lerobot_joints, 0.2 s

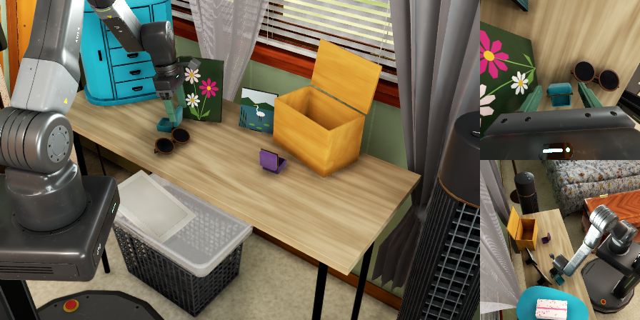R joints -77 48 93 -14 40 99, 267 454 66, 15 -4 -99, -21 -98 0, 72. Torso joints 446. Camera 497 -794 813, -3 80 -59, 100 4 0
{"j1.pos": -76.7, "j2.pos": 48.3, "j3.pos": 92.8, "j4.pos": -13.9, "j5.pos": 39.7, "j6.pos": 99.4, "grip.pos": 65, "t1.pos": 445.5}

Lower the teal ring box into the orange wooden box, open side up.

{"j1.pos": -76.7, "j2.pos": 48.5, "j3.pos": 92.8, "j4.pos": -14.0, "j5.pos": 39.4, "j6.pos": 99.4, "grip.pos": 65, "t1.pos": 445.5}
